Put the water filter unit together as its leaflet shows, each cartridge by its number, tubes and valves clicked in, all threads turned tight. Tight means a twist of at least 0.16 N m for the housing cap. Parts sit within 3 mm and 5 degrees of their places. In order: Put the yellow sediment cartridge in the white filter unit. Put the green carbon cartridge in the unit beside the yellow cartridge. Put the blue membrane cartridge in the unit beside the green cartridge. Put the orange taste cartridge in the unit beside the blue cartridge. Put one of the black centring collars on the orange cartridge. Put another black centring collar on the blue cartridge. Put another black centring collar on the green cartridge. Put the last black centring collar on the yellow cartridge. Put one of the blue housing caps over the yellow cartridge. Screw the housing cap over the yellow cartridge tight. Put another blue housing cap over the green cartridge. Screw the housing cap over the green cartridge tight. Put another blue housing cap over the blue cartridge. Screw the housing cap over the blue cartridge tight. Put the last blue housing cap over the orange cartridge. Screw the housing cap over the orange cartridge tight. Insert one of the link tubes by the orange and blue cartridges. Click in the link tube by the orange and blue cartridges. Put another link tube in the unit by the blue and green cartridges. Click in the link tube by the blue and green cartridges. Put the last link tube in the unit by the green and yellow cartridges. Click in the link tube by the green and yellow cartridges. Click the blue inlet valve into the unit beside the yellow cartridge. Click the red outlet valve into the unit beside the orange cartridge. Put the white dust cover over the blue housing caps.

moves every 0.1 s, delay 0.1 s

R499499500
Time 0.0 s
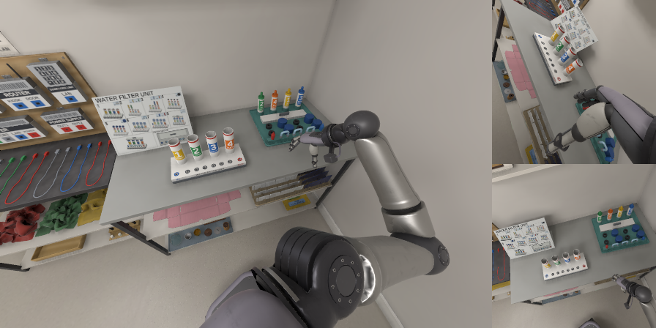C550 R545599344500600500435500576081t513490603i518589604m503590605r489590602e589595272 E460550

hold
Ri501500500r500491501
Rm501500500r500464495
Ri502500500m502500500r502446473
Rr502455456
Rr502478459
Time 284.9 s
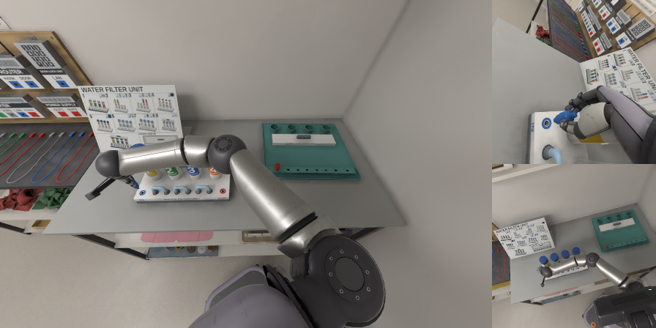C551 R395621328500600500427500569015t513524604i520551605m505553605r492536547e487566312 E469552

hold
R501500499
R502499499
hold
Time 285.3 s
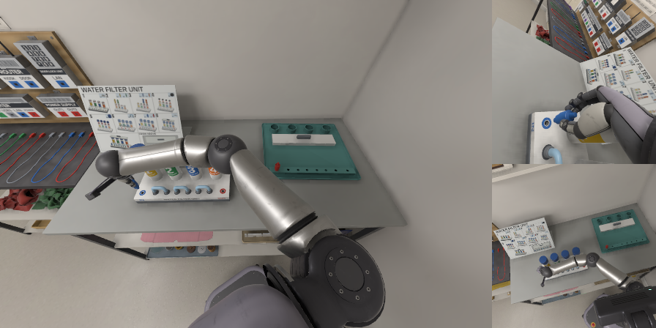C551 R395621328500600500427500569015t513524604i520551605m505552605r492536547e487566312 E469552

R501499499
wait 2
R500501499
R500503499
R500505499499500500500
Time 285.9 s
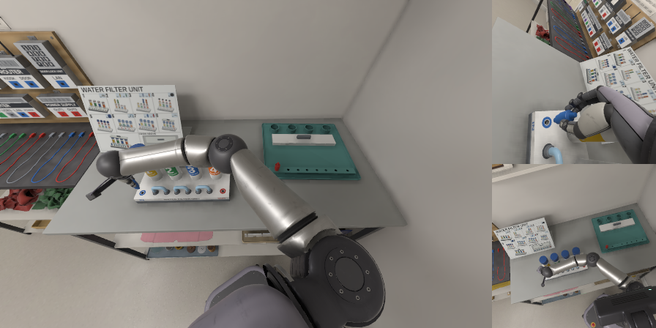C551 R395622328500600500427500569015t513524604i520551605m505552605r492536547e488566313 E469552

R500506499
R500506499
R500506499
R500506499
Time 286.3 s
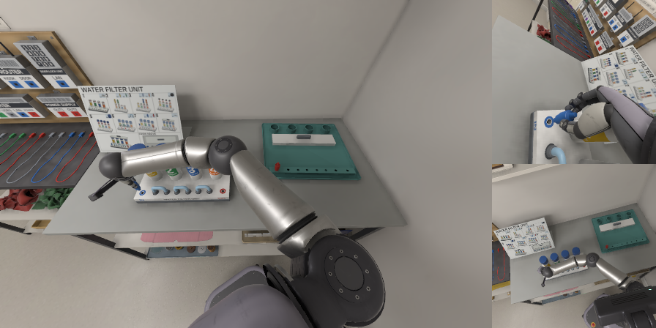C551 R395624328500600499427501569015t513524604i520551605m505552605r492536547e488567312 E469552

R500506499
R500506499
R500506499
R500507499
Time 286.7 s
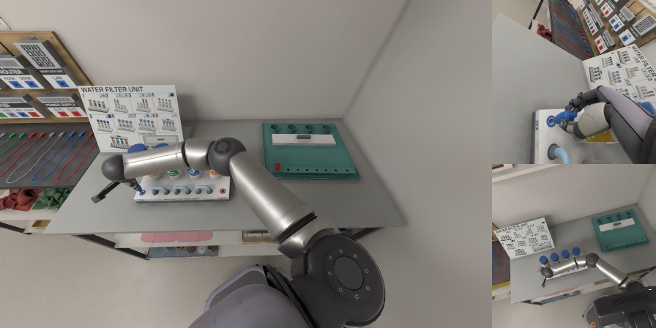C551 R395626328500600499427501569015t513524604i520551605m505552605r492536547e487568312 E469552

R500507499
R500507499
R500506499
R501506499
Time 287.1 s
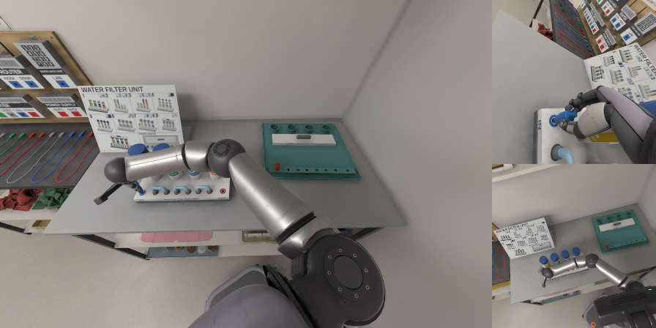C551 R395629328500600499427501569015t513524604i520551605m505552605r492536547e487569312 E469552

R501506499
R500506499
R500508500
hold
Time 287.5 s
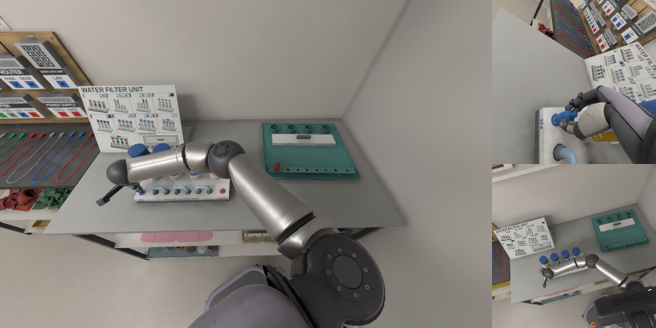C551 R395630328500600499427500569015t513524604i520551605m505552605r492536547e486570312 E469552

R500499500
Rt500510497m500496499
hold
R500498499
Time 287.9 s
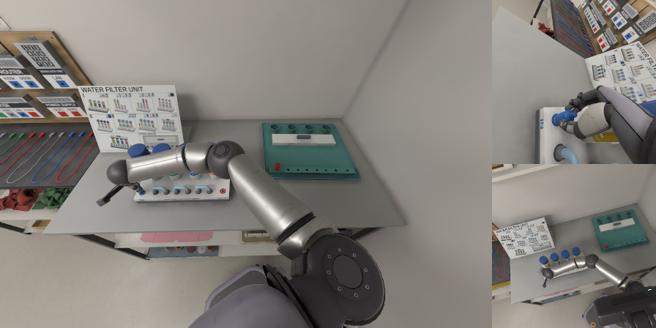C551 R395631328500600499427501569015t513524604i520551605m505553605r492536547e487570312 E469552

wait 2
Rt501513497i499493498m500493498
R500500499t502523492i498488495m499489495
R500502499t503528488i497485494m499486493
R501504499t503528488
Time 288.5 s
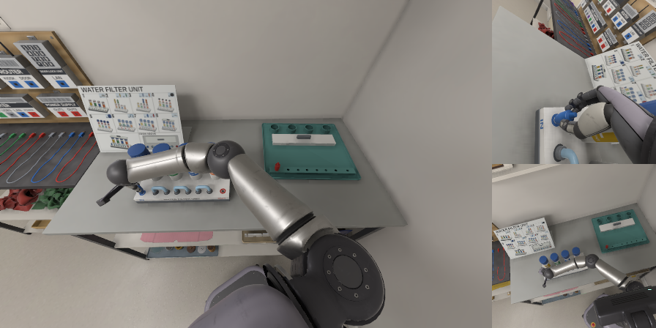C551 R395631328500600499427501569015t513524604i520551605m505552605r492536547e487570312 E469552

R501506499t503529488i497485494m500486494
R501507500i498484494
R500509500
R500511499
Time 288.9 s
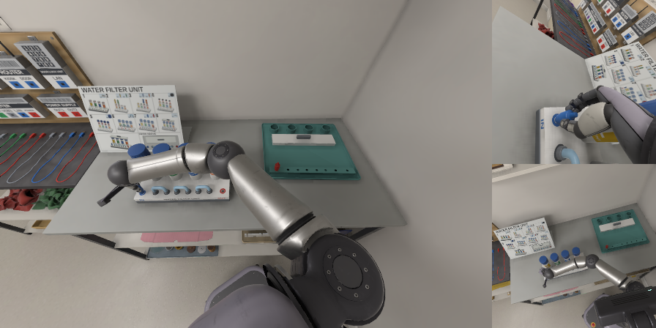C551 R395631328499600499427500569014t513525604i519551605m505552605r492536547e486571312 E469552

R501512499
R501513500
R501515500
R501516500
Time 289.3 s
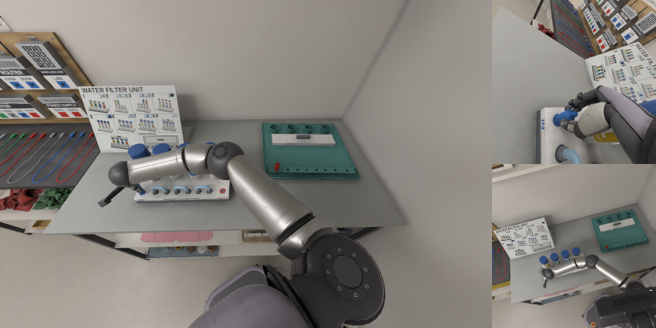C551 R394632328499600500427499569013t513525604i520550605m506552605r492536547e486571312 E469552

R500515500
hold
hold
R499501501
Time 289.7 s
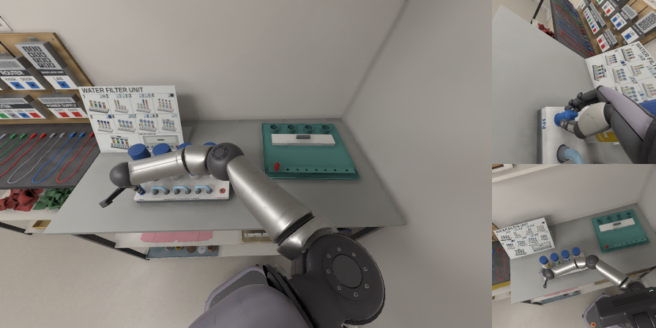C551 R394633328499600500427499569013t512525604i520550605m506552605r492536547e485572312 E469552

hold
hold
R500503500500500500500
hold
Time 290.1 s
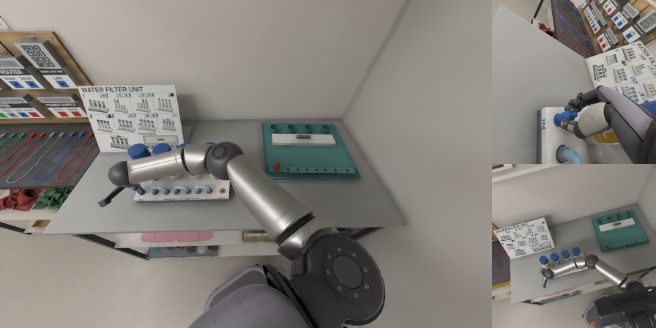C551 R395632328500600499427500569013t512525604i520549605m506552605r492536547e486571312 E469552

R500503500
R499500500
hold
hold
hold
R500500500
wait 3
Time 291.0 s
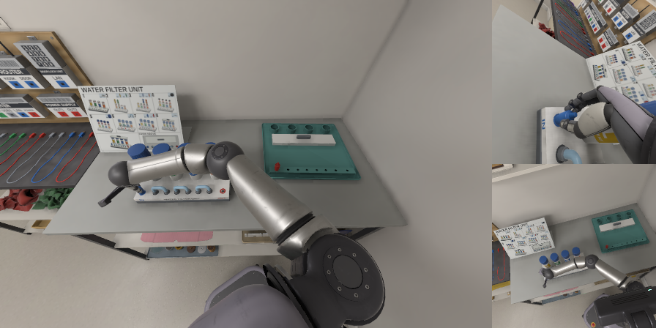C551 R395632328500600499427500569014t512525604i520550605m506552605r492536547e486571312 E469552

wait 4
Rt503526489i497488495m499488494
Rt501511497i499495498m500495498
Rt500499500i500501500m500501500
Rt500498500i501502500m500502500
R500500499t500497500i500503500m500503500
Rt500497500i500504500m500504500
Rt500494500i500509500m500507500r500499503
R500499499t500496500i500508500r500499504
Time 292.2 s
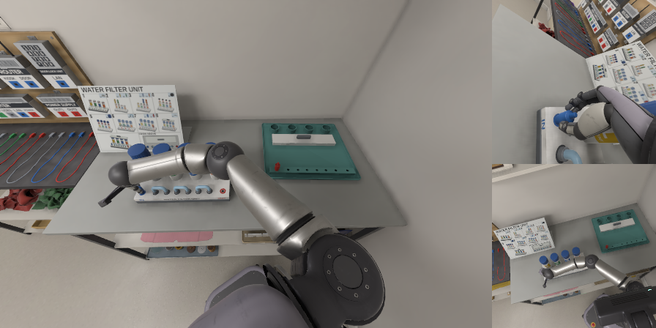C551 R395633328500600499427500569021t512521604i520553605m506555605r492536547e486571311 E469552

Rt500498500r500499504
Rr500499505
R500498499r500499504
R500493499
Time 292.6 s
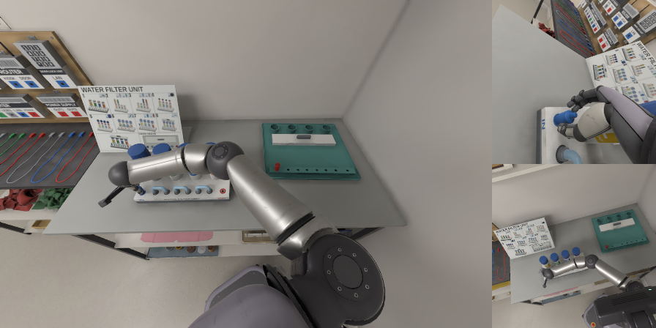C551 R395633328500600499427500569031t512517604i520561605m506561605r492535552e486571311 E469552

R501485499t500499500i499501500m500502500r500500502
R502479499
R504477498m500501500
R511479495500501499500
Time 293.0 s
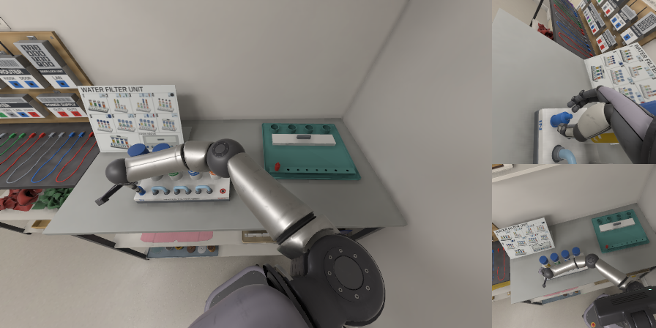C551 R395629328500600499427500569032t512517604i520562605m506562605r492534555e487568312 E469552

R520483491500502499500
R535487487500505500500e529484517
R548490484500509500500e539484520
R559493483500513500500e544485520
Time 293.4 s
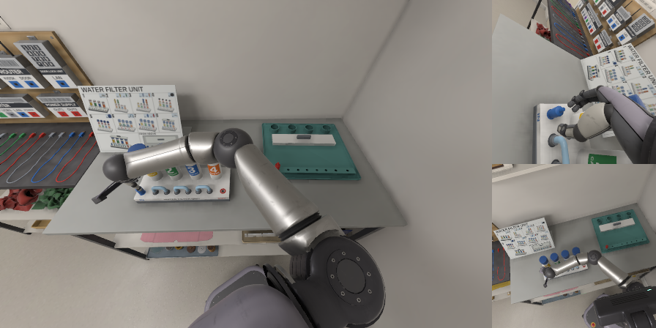C551 R401623326500600499429501570033t512517604i519562605m506562605r492534556e492563315 E469552

R565495484500516500500
R568497487500518499500
R569498490500519499500
R569499494500520499500e544493509
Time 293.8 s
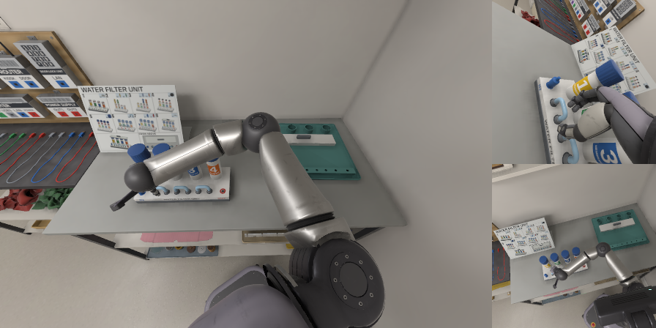C551 R422621321499600500442500581033t512517604i519562605m506562605r492534556e507557322 E469552

R569499496500522499500e545498508
R570500500500523499500
R570500503500523499500
R569501507500524499500
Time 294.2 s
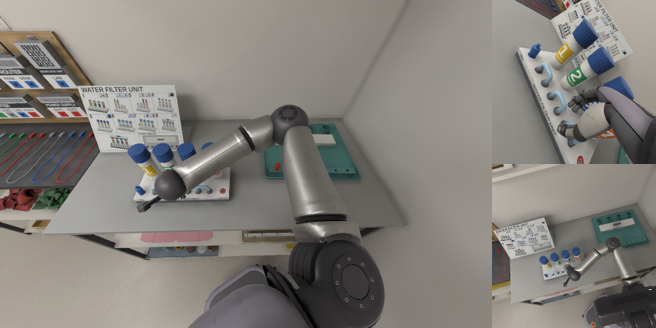C551 R446620319499600500464500593033t512517604i519562605m506562605r492534556e523555325 E469552

R568500510500524499500
R567501513500524499500e554506494
R566501516500524499500e555508490
R566501519500524499500e556511485
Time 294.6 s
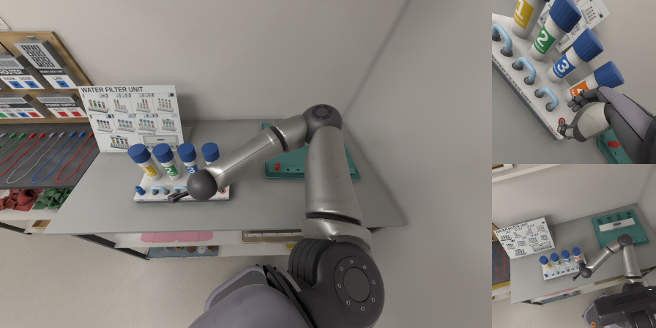C551 R469621323499600500491500600033t512517604i519562605m506562605r492534556e541555324 E469552

R565501523500524499500e557512481
R564501526500524499500e556514477
R562501529500523499500e554515473
R560502531500521499500
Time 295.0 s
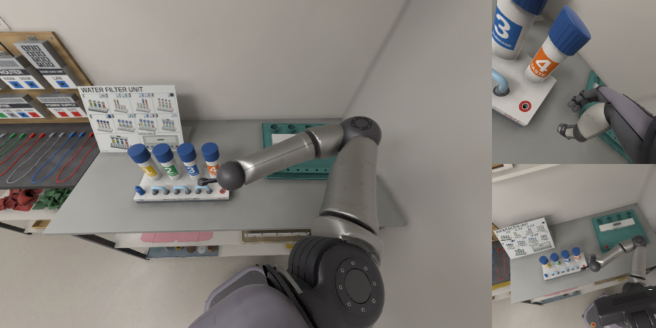C551 R492621331499600500519500598033t512517604i519562605m506562605r492534556e561560318 E469552

R559502534500520499500
R557502537500519499500
R555503540500518499500
R550505540500515499500
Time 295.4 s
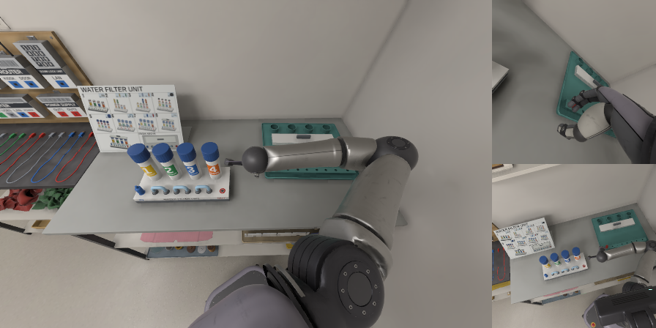C551 R512621343500600500543500590033t512517604i519562605m506562605r492534556e576565308 E469552

R544507539500513499500
R533509531
R523511523501505499500
R512508513
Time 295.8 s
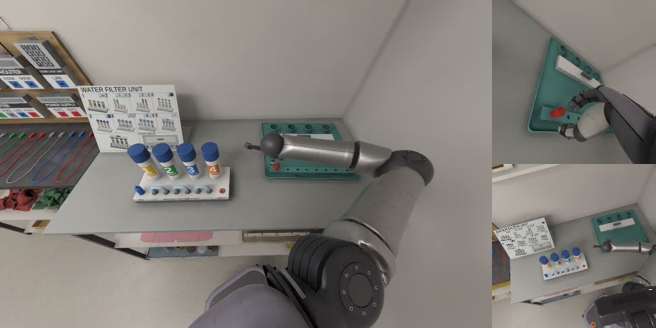C551 R528624356500600499557501582033t512517604i519562605m506562605r492534556e582568303 E469552

hold
R501501501
hold
R499500499
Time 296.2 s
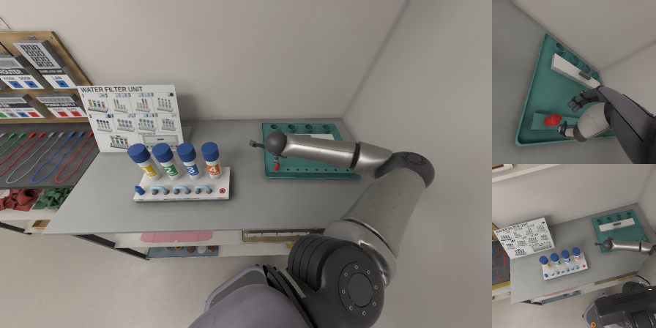C551 R532626360501600500558500581033t512517604i519562605m506562605r492534556e582569302 E469552

hold
R498502499
R497507500500500501500
R497513500
R497516500
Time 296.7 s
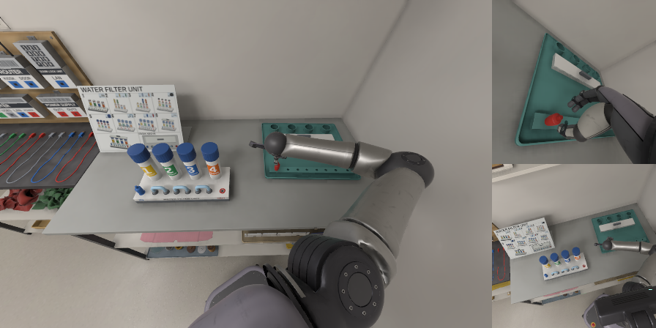C551 R531627360501600500558500581033t512517604i519562605m506562605r492534556e582569303 E469552

R498517500
R499517500
R500514499
R499508499
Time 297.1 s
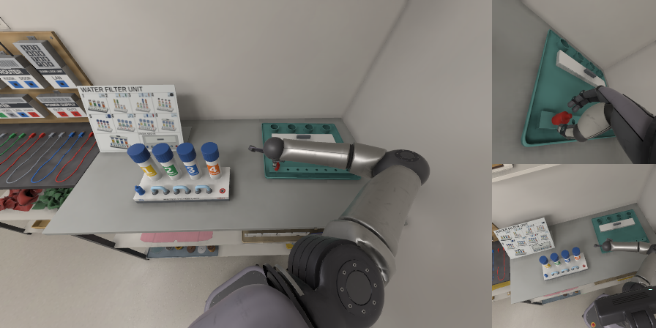C551 R531633360500600500558500581033t512517604i519562605m506562605r492534556e581569304 E469552

R499503499
hold
Rt500505500i500495500m500495500
hold
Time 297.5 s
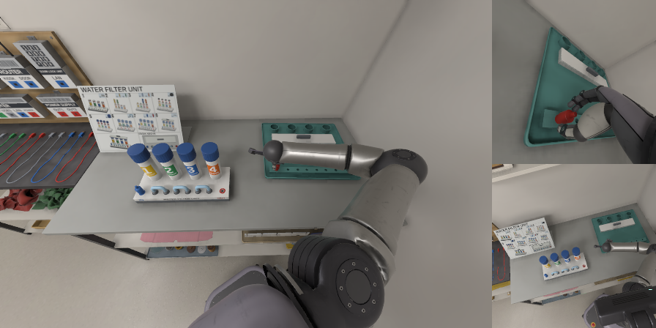C551 R531635360500600500558500581033t512517604i519562605m506562605r492534556e580569304 E469552

Rt500505500i500495500m500495500
Rt500504500i500494500m500495500
Rt500504500i500495500m500495500
Rt500504500i500494500m500495500
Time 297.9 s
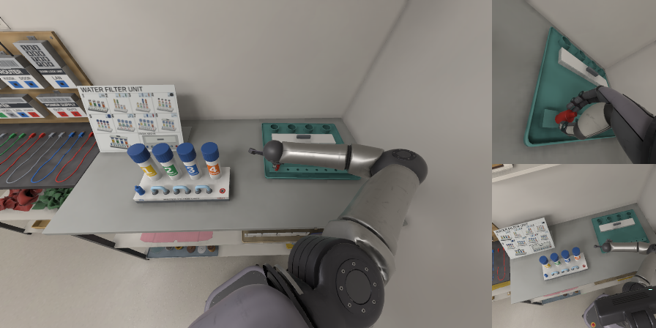C551 R531635360500600500558500581022t512522604i519556606m506556605r492534556e580569304 E469552

Rt500502500i500494500m500494500
Ri500498499m500498499
Rt501506498i500498498m500497498r500500499
Rt501512497i499497498m499496498r500500497
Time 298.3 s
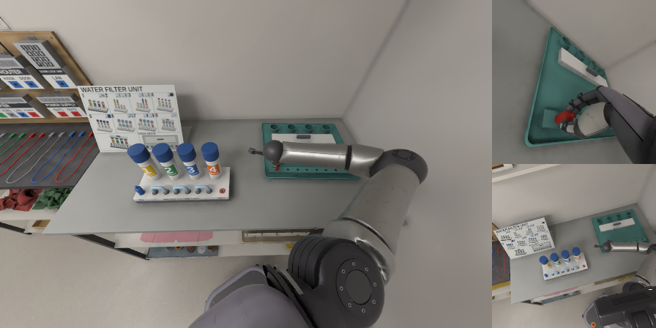C551 R531635360500600500558500581017t512522605i520551606m506553606r492534556e580569304 E469552

Rt501513496i499496499m499495498
Ri499495499
Rt501511497i499494499m500494498r500500498
Rr500500498
